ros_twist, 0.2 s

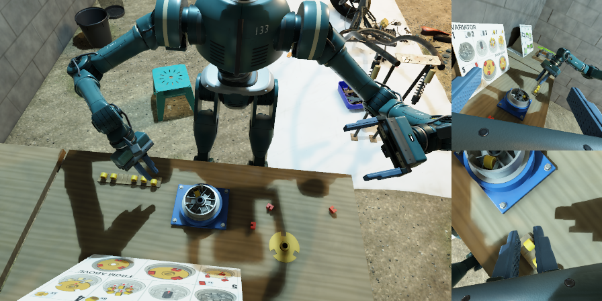R 460 -233 949, 22 42 -88, 88 -47 0, 18. L 485 290 1186, 28 -96 -7, -94 -28 18, 110. Base. Camera 858 13 1703, -55 -3 -83, -9 100 2

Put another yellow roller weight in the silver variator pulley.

right_twist: {linear: {x: -0.036, y: -0.175, z: -0.008}, angular: {x: 0.23, y: -0.10, z: 0.60}}
right_gripper: {position: 0.018}
left_twist: {linear: {x: 0.000, y: 0.000, z: 0.000}, angular: {x: 0.00, y: 0.00, z: 0.00}}
left_gripper: {position: 0.110}
cmd_vel: {linear: {x: 0.000, y: 0.000}, angular: {z: 0.00}}
